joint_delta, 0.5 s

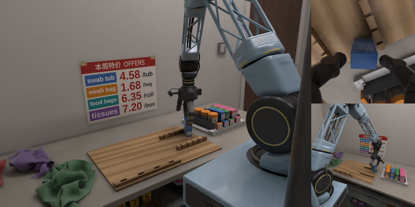R joints 6 30 -21 114 17 38 -5, 611 -236 101, 2 -1 -100, 83 -55 2, 58, tips 0 -42 175, 30 123 159, 0 39 178, -30 123 159. Torso joints 499. Camera -156 552 499, 76 -58 -28, -61 -79 -4

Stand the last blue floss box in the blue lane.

R500500500500500500500483t500508500i500502498m500490500r500502498
